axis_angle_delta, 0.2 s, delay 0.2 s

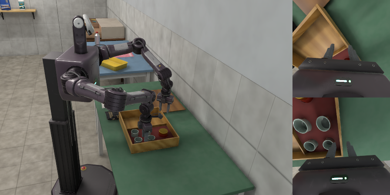R 459 -143 113, 0 0 -100, 37 -93 0, 34. L 566 171 126, 0 0 -100, 95 -33 0, 45. Base. Camera 529 -1316 1027, -6 88 -48, 100 9 5

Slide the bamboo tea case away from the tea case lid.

right position: 0.0 0.0 -3.6; rotation: 0.41 -0.91 0.00 0.4
left position: 0.0 0.0 0.0
base: 0.0 0.0 0.0
